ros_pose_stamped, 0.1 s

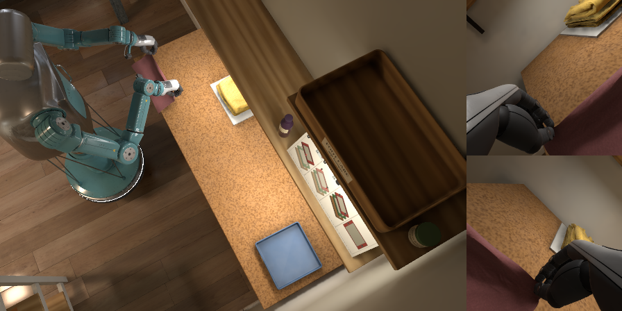R 521 -118 69, 1 0 -100, 100 1 1, 0, tips 15 44 122, 21 57 125, 4 55 124. L 518 132 68, 1 0 -100, -100 -1 -1, 0, tips 16 -45 121, 22 -57 124, 4 -54 123. Base. Camera 393 -973 1698, 14 27 -95, 89 -47 -1
right_pose: {position: {x: 0.5209, y: -0.1176, z: 0.0687}, orientation: {x: 0.705, y: 0.709, z: 0.004, w: 0.006}}
right_gripper: {position: 0.0000}
right_thumb: {thumb_x: 0.0155, thumb_y: 0.0441, thumb_z: 0.1222}
right_index: {index_x: 0.0208, index_y: 0.0571, index_z: 0.1246}
right_middle: {middle_x: 0.0039, middle_y: 0.0550, middle_z: 0.1237}
left_pose: {position: {x: 0.5184, y: 0.1323, z: 0.0679}, orientation: {x: -0.711, y: 0.704, z: -0.007, w: 0.003}}
left_gripper: {position: 0.0000}
left_thumb: {thumb_x: 0.0156, thumb_y: -0.0447, thumb_z: 0.1213}
left_index: {index_x: 0.0215, index_y: -0.0565, index_z: 0.1245}
left_middle: {middle_x: 0.0044, middle_y: -0.0536, middle_z: 0.1225}
base: {forward: 0.0000, left: 0.0000, turn_left: 0.000}

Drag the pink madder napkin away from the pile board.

right_pose: {position: {x: 0.5323, y: -0.1173, z: 0.0580}, orientation: {x: 0.705, y: 0.709, z: 0.000, w: -0.002}}
right_gripper: {position: 0.0001}
right_thumb: {thumb_x: 0.0159, thumb_y: 0.0495, thumb_z: 0.1200}
right_index: {index_x: 0.0209, index_y: 0.0513, index_z: 0.1226}
right_middle: {middle_x: 0.0040, middle_y: 0.0548, middle_z: 0.1231}
left_pose: {position: {x: 0.5302, y: 0.1333, z: 0.0575}, orientation: {x: -0.711, y: 0.704, z: 0.001, w: -0.001}}
left_thumb: {thumb_x: 0.0172, thumb_y: -0.0540, thumb_z: 0.1174}
left_index: {index_x: 0.0206, index_y: -0.0469, index_z: 0.1205}
left_middle: {middle_x: 0.0044, middle_y: -0.0540, middle_z: 0.1232}
base: {forward: 0.0003, left: 0.0000, turn_left: 0.000}
